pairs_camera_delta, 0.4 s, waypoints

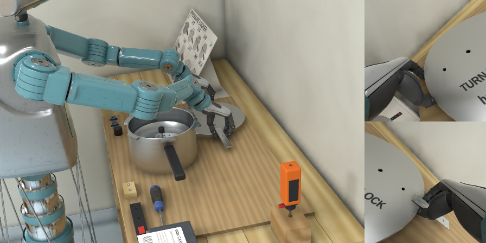R 132 43 1971, 8 89 44, 98 -15 14, 14, tips 15 32 125, 19 61 126, 4 61 125. L 71 -67 2198, 7 87 48, -95 21 -25, 61, tips 10 -9 123, 17 -86 125, 4 -85 125. Base. Camera 994, -7 -88 -46

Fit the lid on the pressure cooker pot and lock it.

R: position x=-7 y=-8 z=+13 rotation rx=+1.0 ry=-1.5 rz=-0.4 grip=-3 thumb thumb_x=+1 thumb_y=+2 thumb_z=+0 index index_x=+2 index_y=-2 index_z=+0 middle middle_x=+0 middle_y=+0 middle_z=+0 | L: position x=+4 y=+7 z=-16 rotation rx=-1.0 ry=+1.4 rz=+0.2 grip=-3 thumb thumb_x=+15 thumb_y=-1 thumb_z=+0 index index_x=+8 index_y=+4 index_z=+1 middle middle_x=+0 middle_y=+1 middle_z=+0 | base forward=+0 left=+0 turn_left=+0.0
